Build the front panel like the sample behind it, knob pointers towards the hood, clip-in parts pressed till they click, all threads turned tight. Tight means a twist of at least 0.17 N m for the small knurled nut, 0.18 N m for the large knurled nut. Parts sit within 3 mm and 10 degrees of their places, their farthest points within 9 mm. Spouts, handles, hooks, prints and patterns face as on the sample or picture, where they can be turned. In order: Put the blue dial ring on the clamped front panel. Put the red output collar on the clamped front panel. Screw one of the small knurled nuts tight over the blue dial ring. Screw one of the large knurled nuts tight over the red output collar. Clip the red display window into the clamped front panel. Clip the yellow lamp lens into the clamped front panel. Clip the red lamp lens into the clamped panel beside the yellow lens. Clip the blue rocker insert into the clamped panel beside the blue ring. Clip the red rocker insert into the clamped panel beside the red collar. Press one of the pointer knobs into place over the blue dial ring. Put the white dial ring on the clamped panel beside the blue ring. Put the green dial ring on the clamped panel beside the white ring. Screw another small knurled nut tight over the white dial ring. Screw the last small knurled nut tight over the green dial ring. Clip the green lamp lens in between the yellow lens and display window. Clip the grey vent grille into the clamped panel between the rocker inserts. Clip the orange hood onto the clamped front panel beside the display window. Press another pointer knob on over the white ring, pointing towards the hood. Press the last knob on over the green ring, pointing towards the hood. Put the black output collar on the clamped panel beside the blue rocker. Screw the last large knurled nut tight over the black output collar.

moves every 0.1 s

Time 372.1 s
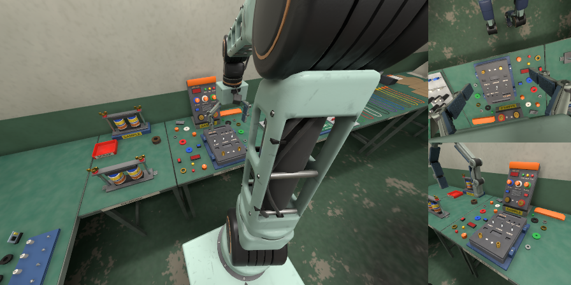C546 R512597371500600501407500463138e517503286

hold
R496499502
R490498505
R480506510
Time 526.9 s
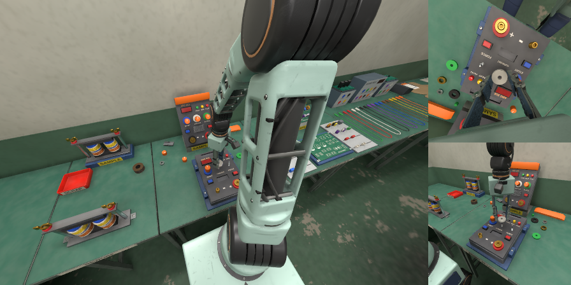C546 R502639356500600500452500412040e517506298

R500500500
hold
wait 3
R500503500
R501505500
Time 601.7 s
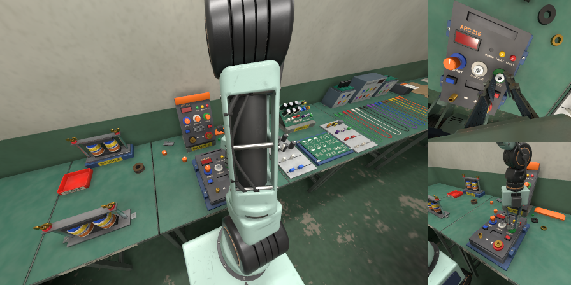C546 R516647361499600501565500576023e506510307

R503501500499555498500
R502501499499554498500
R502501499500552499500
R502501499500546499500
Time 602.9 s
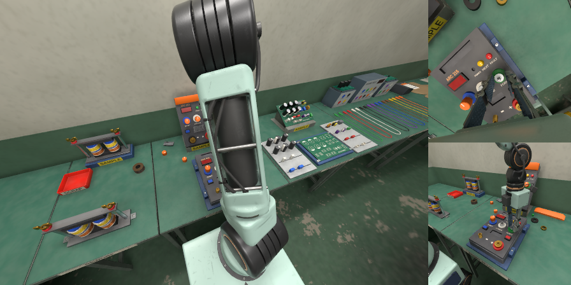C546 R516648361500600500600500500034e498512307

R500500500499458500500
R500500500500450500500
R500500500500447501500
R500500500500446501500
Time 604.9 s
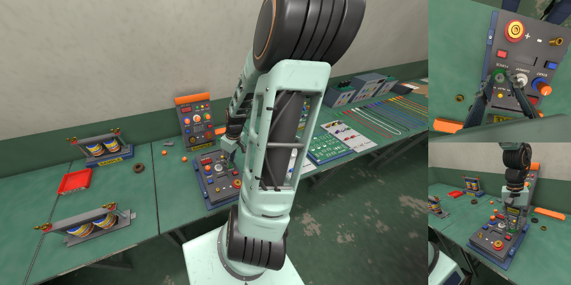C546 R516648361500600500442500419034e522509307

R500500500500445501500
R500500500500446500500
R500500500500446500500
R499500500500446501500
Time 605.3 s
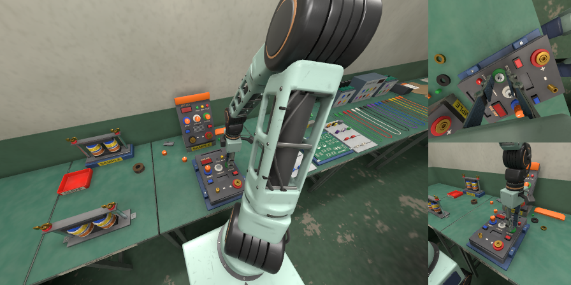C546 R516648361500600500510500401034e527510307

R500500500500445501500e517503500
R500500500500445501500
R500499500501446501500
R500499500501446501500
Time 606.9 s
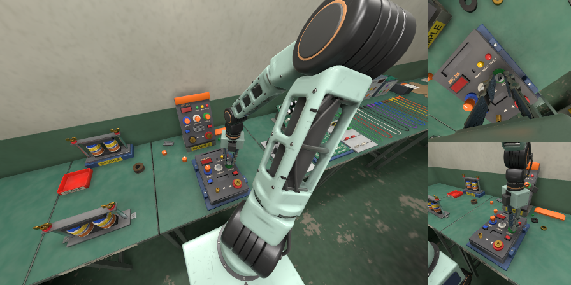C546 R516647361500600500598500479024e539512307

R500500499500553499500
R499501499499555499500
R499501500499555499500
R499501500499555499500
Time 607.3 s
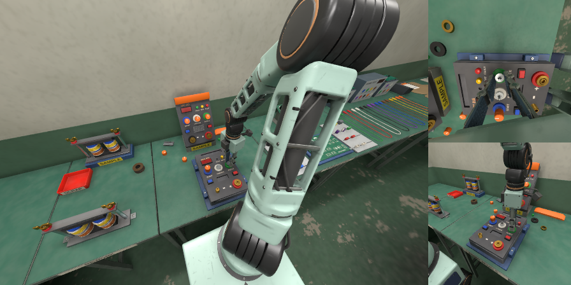C546 R516647361500600500550500413023e532510307

R499501500499555499500
R499501500499554499500
R499501500499554499500
R499501500499555500500
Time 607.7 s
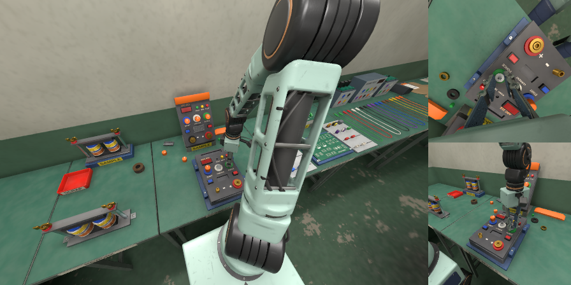C546 R516647361500600500469500405023e526510307

R499501500500554500500
R499501500500554499500
R500501501499554499500
R500501501500555500500
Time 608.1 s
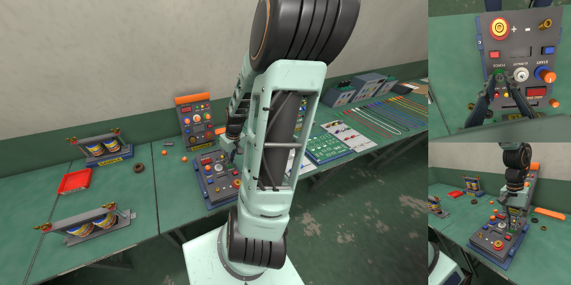C546 R516647361500600500409500458023e521509307

R500501501500555500500
R500501501500555499500e493500501
R500501501500555499500
R501501501500554499500
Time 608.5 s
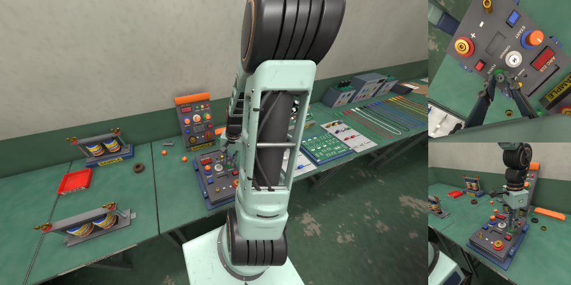C546 R516647361499600500408499540023e517509307

R501501501500554499500
R501501501500554499500
R501501501500554498500
R502501501499554498500
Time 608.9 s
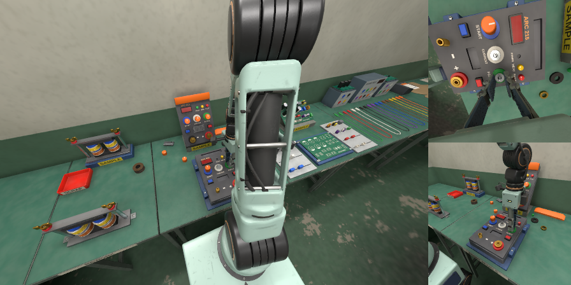C546 R516647361500600500467500594023e512509307

R502501500499554499500
R502501500500554499500
R502501500500554498500
R502501500500554498500
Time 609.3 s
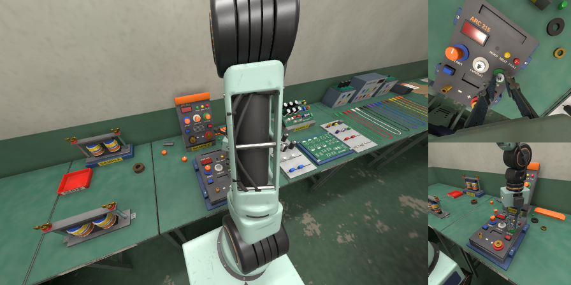C546 R516648361500600500547500588023e507510307

R502501500500555499500
R502501500500555499500
R502501500500553499500
R502501500500551499500
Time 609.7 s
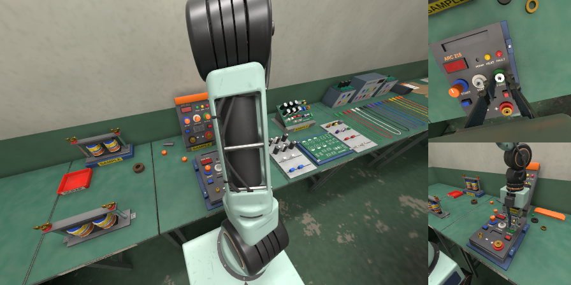C546 R516648361499600501597501525023e501511307

R502501499499547499500
R502501500499529499500
R502501500500510499500
hold
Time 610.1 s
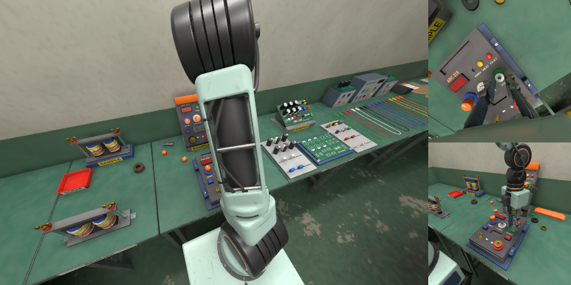C546 R516648361499600500600501491023e497512307

R502501500500501499500
hold
hold
R502501500500506499500e493502501
R502501500500510499500e488504501
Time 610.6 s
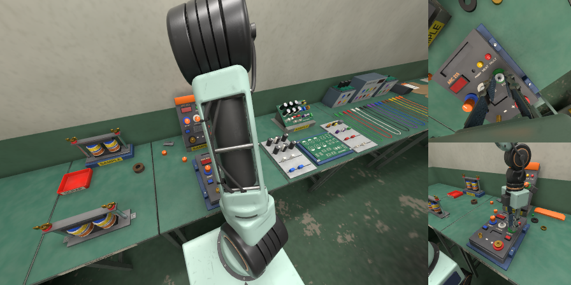C546 R516648361500600500599500486023e496512307

R502501500500508499500
hold
hold
R502501500500506500500e492503502
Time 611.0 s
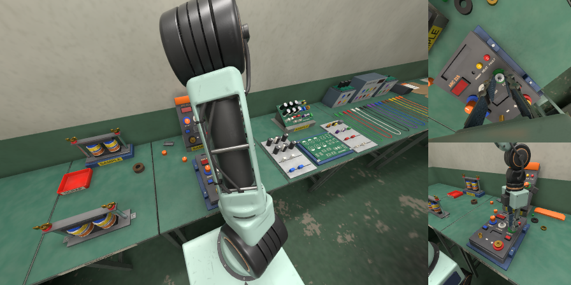C546 R516648361500600500598500480023e494513307

R502501500500510500500
R502501500500507499500e490504501
hold
hold
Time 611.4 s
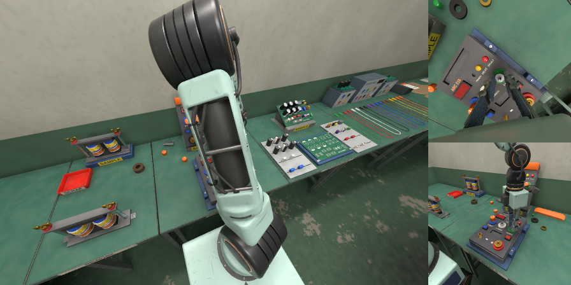C546 R516648361500600501596500472023e491514307

R502501499499501500510
R502500499
Re495502500
R502500499500500499500
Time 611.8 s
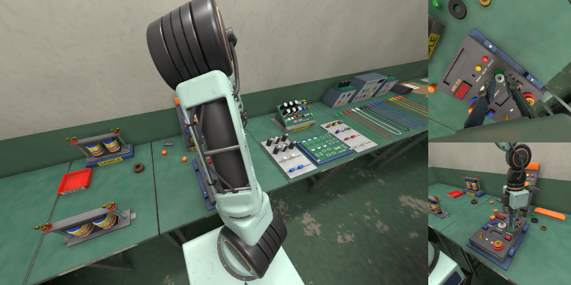C546 R516648361499600500596501472024e490514307

hold
R501500499
hold
hold
hold
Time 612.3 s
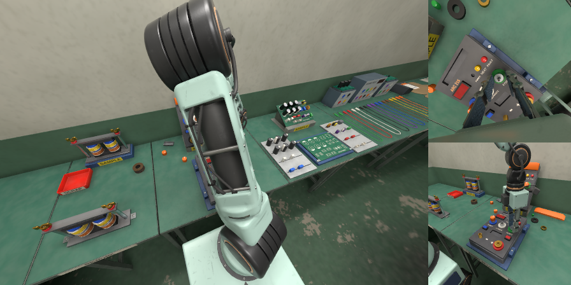C546 R516648361500600500596500472034e489514307

R501493501500499500500e497499496
R503486505501496500500e495498493
R506485515503491500500
R509488525504486499500
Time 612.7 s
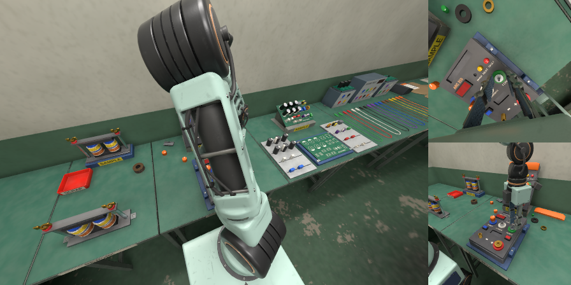C546 R518643364500600502598500478034e489514306

R509492532504483499500
R507497534504483500489
R506500535505483500500
R504501535505483500500
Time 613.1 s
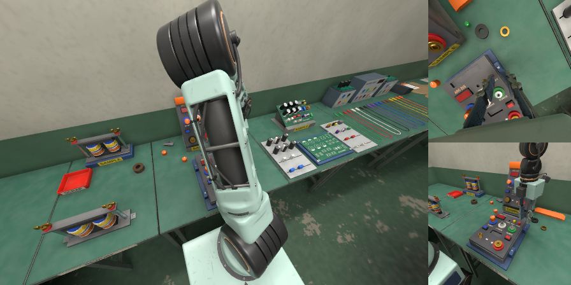C546 R521641379500600508600500504025e492516312

R502503535505483501500
R501505535505484502500
R500505535506484502500
R499505535506483502500
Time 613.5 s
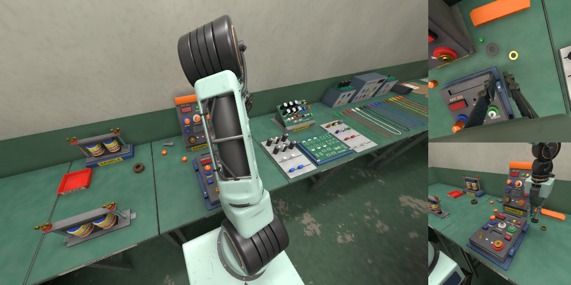C546 R522643394495599515596500530023e496520321

R496507534505483502500
R494508534505484502500
R491509533505483503500
R489510531505483504500
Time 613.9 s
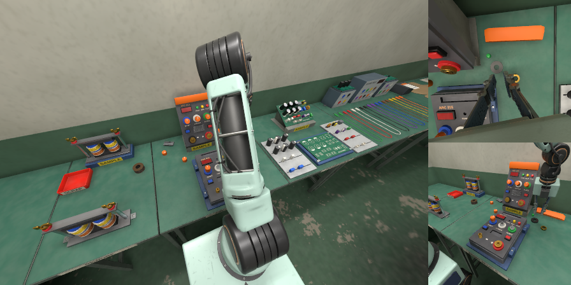C546 R519646410488597519584500554022e502527331

R484512527505484504500
R479513523504484503500
R476514516504484503500
R476513509504485504500
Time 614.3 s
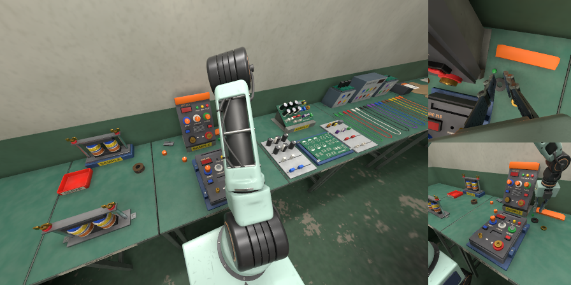C546 R511652420478595520568500573023e506534338

R481511504503490503500
R490509501501495501500
R496506499
hold
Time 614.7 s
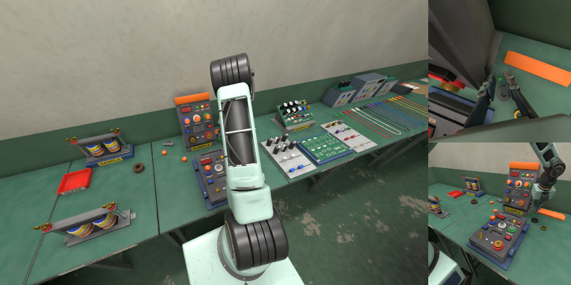C546 R505656421474594520560500580023e507536340

hold
hold
hold
R500506500
R500513499
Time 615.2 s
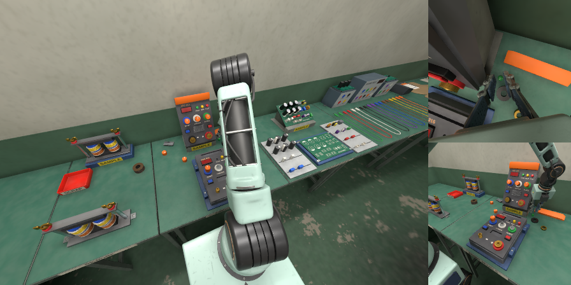C546 R505656421474594520560500580023e507536341

R500515499
R500512499
R500506500
hold
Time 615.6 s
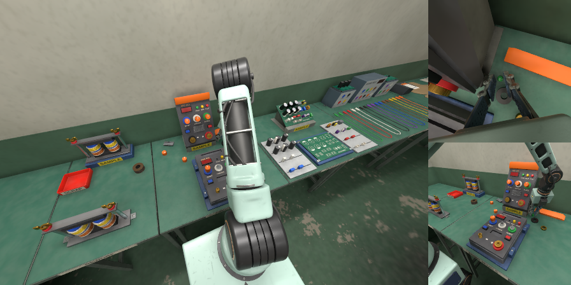C546 R505661421474594520560500580022e508539342

hold
R501500500500500500477
hold
R500500500
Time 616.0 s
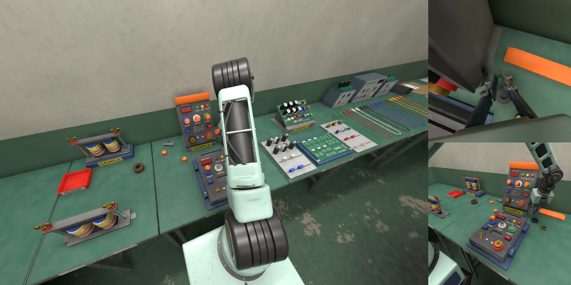C546 R506661421474594520560500580015e508539342

hold
hold
hold
R500499500
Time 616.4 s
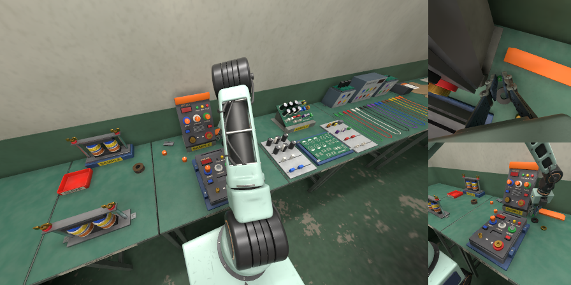C546 R505661421474594520560500580014e508539342

R503493499500499500500
R507486497500497500500
R518480490500493500500
R527476482500488501500
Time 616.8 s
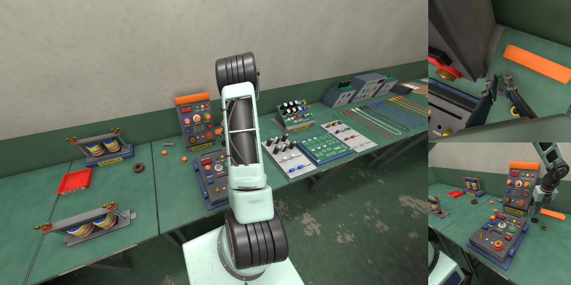C546 R511655417472594518554500584014e510535340

R523473470500486501500
R513472461500485500500
R501473456499484500500
R494477454499484500500
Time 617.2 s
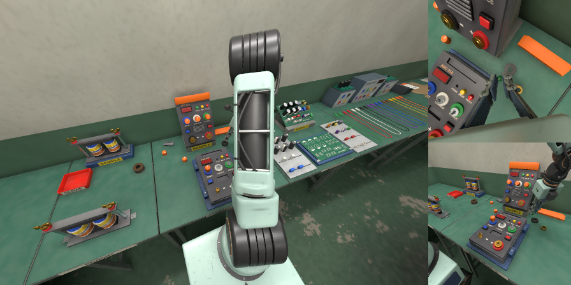C546 R516643400469594512534499594014e516524329

R488482454499485500500
R483485453499485500500
R479491454499484500500
R477498456499484500500
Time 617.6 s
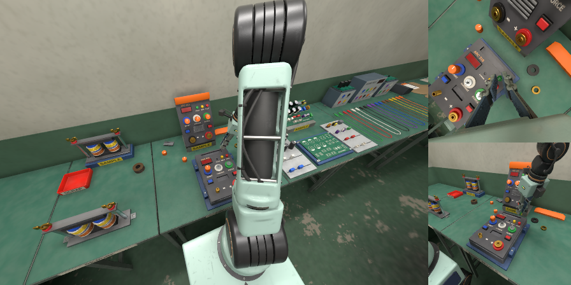C546 R508638380467594505511499599014e515514315

R478509466498486500500
R481517477499489500500
R488518488499493501500
R495513495
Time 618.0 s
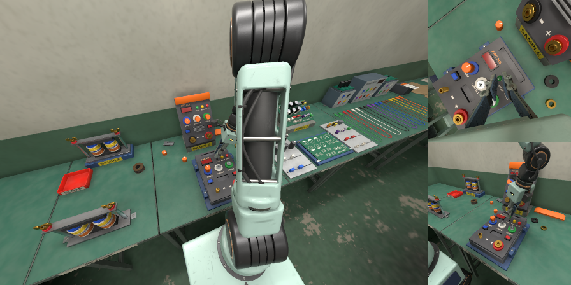C546 R501644371466594499497500600014e514513314

R499507499500499500500
hold
hold
hold
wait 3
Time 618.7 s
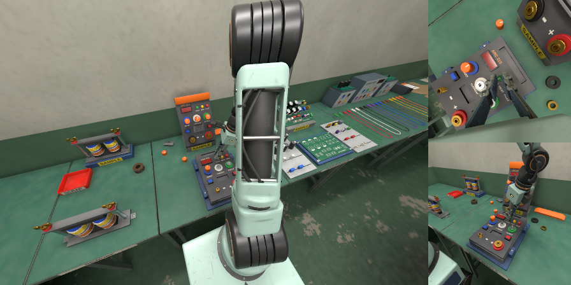C546 R501645371467594499496500600014e514514315

R500502500
R501505500
R501507500
R500507500
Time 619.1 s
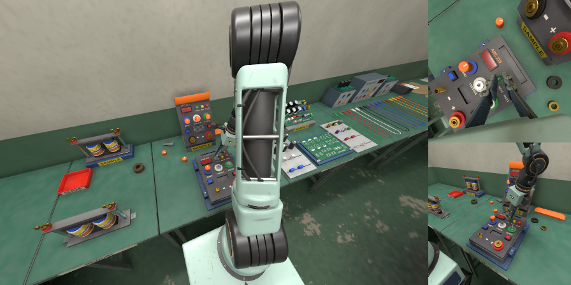C546 R501647371467594499496500600014e514514317

R500507500
R500508500
R500509500
R500510500
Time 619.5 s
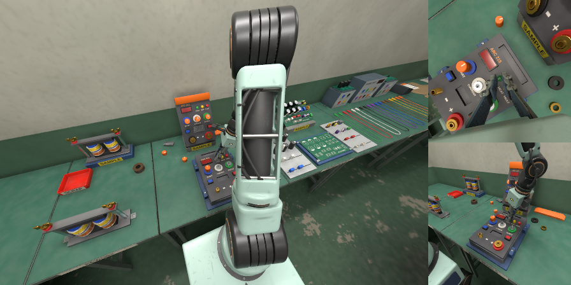C546 R501649372466594499496499600014e514515319

R500512500
R500513500
R500514500
R500515500
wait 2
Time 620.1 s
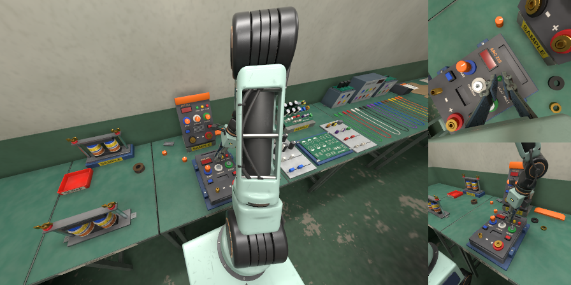C546 R501649372466594499496499600014e514516320

R500509500
R500505500
R500502500
R500500500
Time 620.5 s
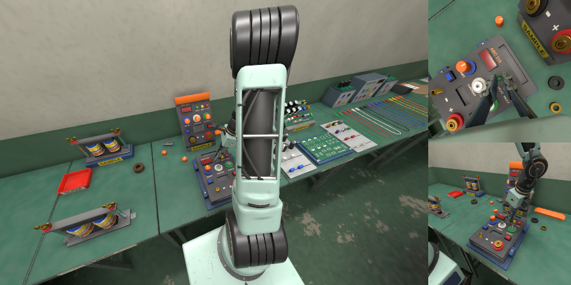C546 R501649371466594499496500600014e514515318

R500499501
R500498501
hold
hold
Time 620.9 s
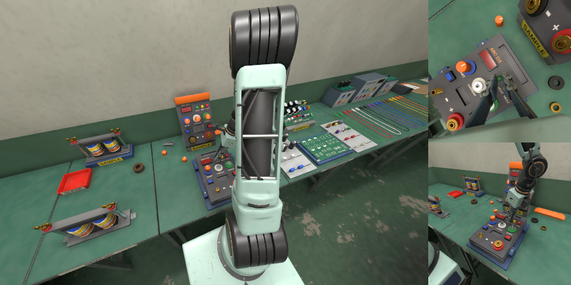C546 R501649371467594499497500600014e514515318

R500498500500500500511
hold
hold
hold
hold
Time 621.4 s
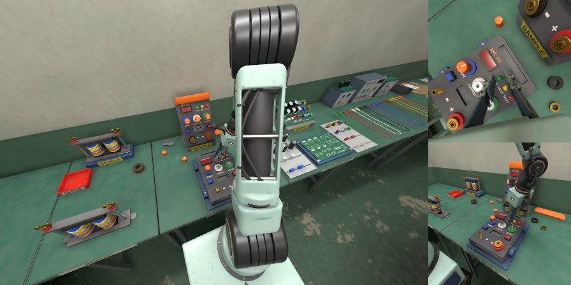C546 R501649371467594499497500600025e514515318

hold
R499493499
R495484497500500499500
R482478491500500497500
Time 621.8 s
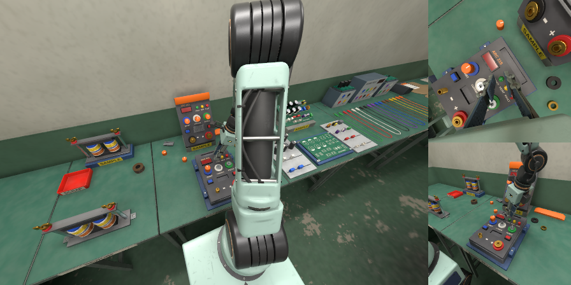C546 R499644370468595499497500600025e513513315

R468477487500501496500
R457480493500501495500
R452487502500500495520
R449493510500500495500
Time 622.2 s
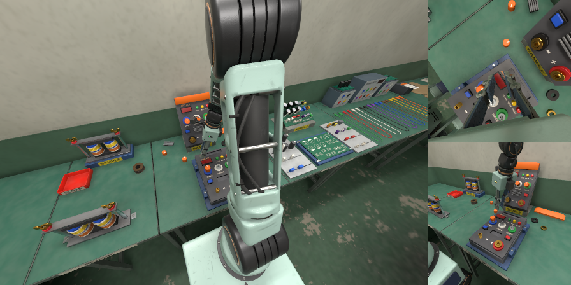C546 R480636368475597500497500600030e506509305

R450497514500501495500
R450500518500501496500
R451502520500501496500
R452504523500501495500
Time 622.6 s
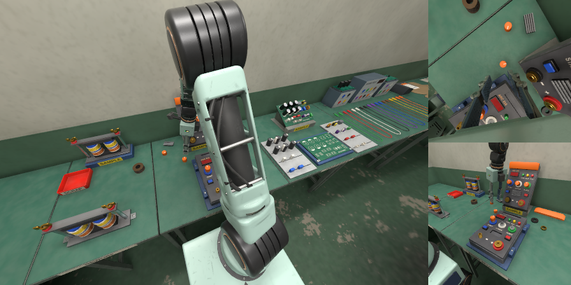C546 R458636376482598499499500600045e493514310

R453506524500501495500
R454509526501501496500
R457510527501501496500
R459512530501501496500
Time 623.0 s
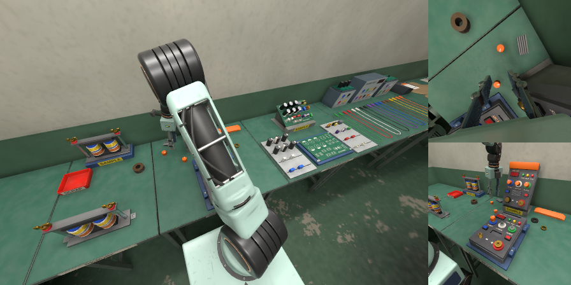C546 R438640388490600499500501600045e478526318

R460515533501501496500
R465519535501501496500
R471521537501501496500
R481523536501500497500
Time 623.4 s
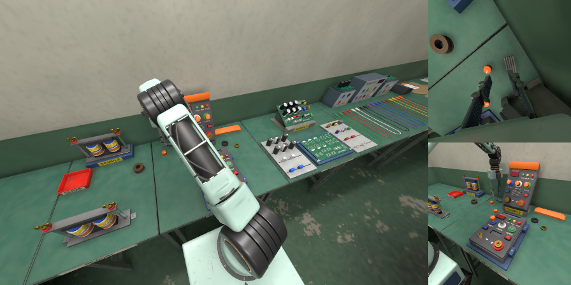C546 R423648403498600499502501600045e466548329

R492523531501500498500
R500518520501501499500
R501512510
R501506504501500500500
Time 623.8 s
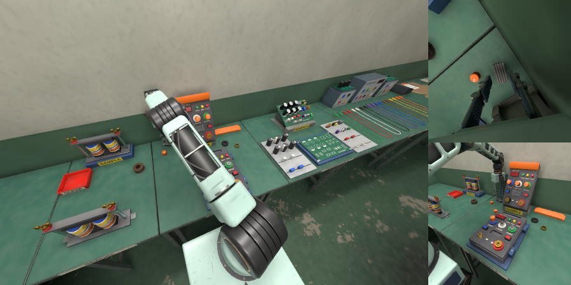C546 R423655410500600500502500600045e464563337

hold
hold
hold
hold
hold
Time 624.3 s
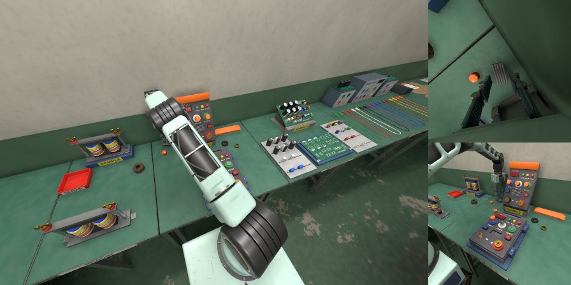C546 R423656411500600500502500600045e464563337

hold
R500499501
hold
hold
hold
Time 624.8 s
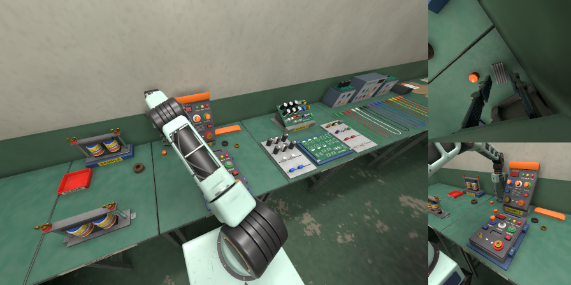C546 R423655411500600500502500600045e464563337

R500507501
R501514501
R501516501
R500513500
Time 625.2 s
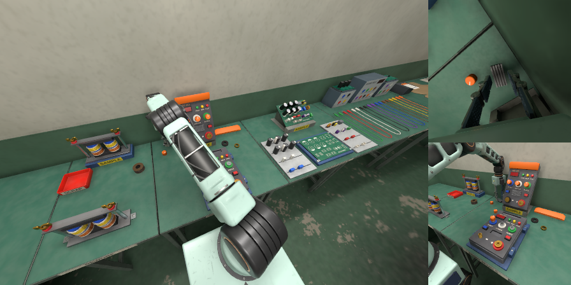C546 R423661411500600500502500600045e464566338

R500506500
R500502500
hold
hold
R500500500500500500471
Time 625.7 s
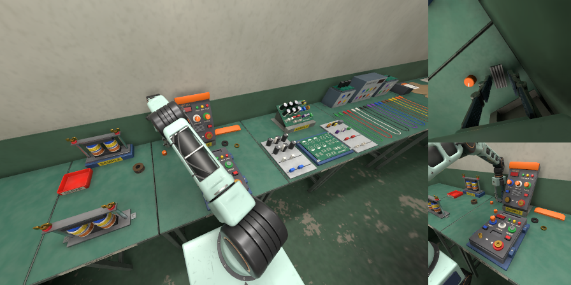C546 R423662411500600500502500600045e464567338

hold
hold
hold
hold
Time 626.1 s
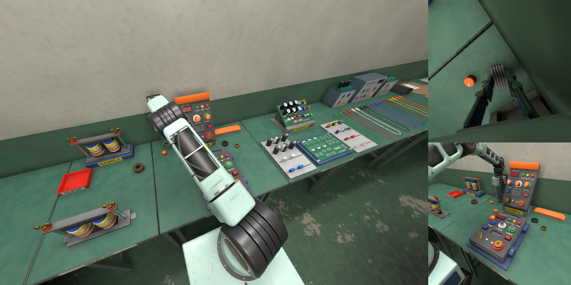C546 R423662411500600500502500600031e464567338

hold
R500496499
R499489496
R499482486500499500500
